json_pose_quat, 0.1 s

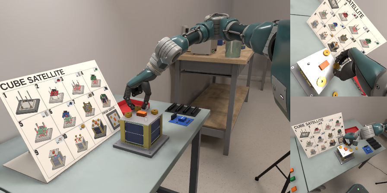R 511 -136 126, 0 0 -100, 98 19 0, 23, tips 16 28 124, 24 66 125, 6 66 125, -10 43 56, -22 41 51. Base. Camera 269 620 420, 26 -91 -31, -96 -27 -1
{"arm": {"position": [0.511, -0.136, 0.126], "rotation": [0.001, -0.637, -0.771, -0.001], "gripper": 0.023, "thumb": [0.016, 0.028, 0.124], "index": [0.024, 0.066, 0.125], "middle": [0.006, 0.066, 0.125], "ring": [-0.010, 0.043, 0.056], "little": [-0.022, 0.041, 0.051]}, "base": [0.000, 0.000, 0.000]}

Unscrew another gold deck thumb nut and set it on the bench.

{"arm": {"position": [0.511, -0.135, 0.126], "rotation": [0.002, -0.807, -0.591, -0.001], "thumb": [0.016, 0.029, 0.124], "index": [0.024, 0.065, 0.125], "middle": [0.006, 0.065, 0.125], "little": [-0.021, 0.041, 0.051]}}
